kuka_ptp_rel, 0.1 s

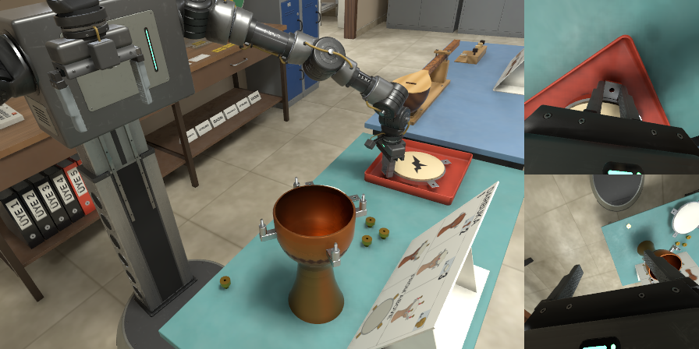R joints 136 25 -95 129 -73 41 -161, 360 -143 545, 0 0 -100, 0 100 0, 110. L joints 61 43 -119 25 -44 30 143, 483 641 25, -1 -1 -100, -79 61 0, 26. Torso joints 802. Base. Camera 939 -372 780, -60 56 -57, 73 68 -10

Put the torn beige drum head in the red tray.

R: PTP_REL {A1 0.08, A2 0.01, A3 0.02, A4 -0.07, A5 -0.04, A6 0.11, A7 -0.07}
L: PTP_REL {A1 -0.07, A2 -0.30, A3 -0.35, A4 -0.51, A5 0.15, A6 0.43, A7 0.18}
L: GRIP(0.0)
